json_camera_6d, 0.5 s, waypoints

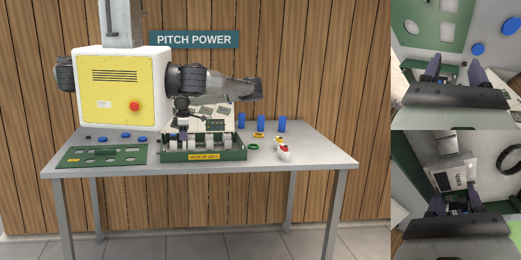R -61 29 1582, -1 94 33, 7 33 -94, 45. L -306 -60 1562, 0 94 33, -7 -33 94, 58. Base. Camera 614, 0 -94 -33
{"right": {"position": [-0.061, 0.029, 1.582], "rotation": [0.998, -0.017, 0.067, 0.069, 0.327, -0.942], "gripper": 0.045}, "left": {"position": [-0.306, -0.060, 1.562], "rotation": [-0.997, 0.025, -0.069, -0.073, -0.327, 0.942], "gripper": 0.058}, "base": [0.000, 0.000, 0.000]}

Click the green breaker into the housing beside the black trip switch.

{"right": {"position": [-0.060, 0.026, 1.582], "rotation": [0.998, -0.017, 0.067, 0.069, 0.327, -0.942], "gripper": 0.058}, "left": {"position": [-0.306, -0.061, 1.562], "rotation": [-0.997, 0.024, -0.070, -0.074, -0.326, 0.942], "gripper": 0.058}, "base": [0.000, 0.000, 0.000]}
